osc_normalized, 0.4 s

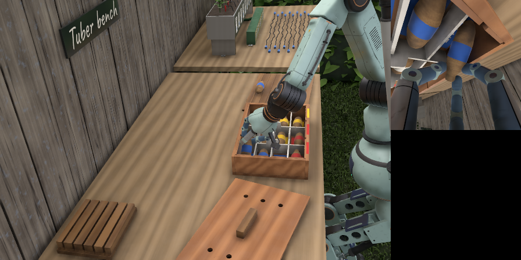R 357 276 93, 59 -23 -77, 79 37 50, 22, tips 0 -25 148, 16 10 148, -10 8 147. Base. Camera -30 1435 846, 38 -77 -50, -91 -40 -9

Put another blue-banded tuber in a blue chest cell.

[-0.002, 0.004, -0.017, 0.041, 0.018, 0.007, 0.90, 0.000, 0.000, 0.000, 0.000, 0.000, 0.000, 0.000, 0.000, 0.000, 0.000, 0.000, 0.000]
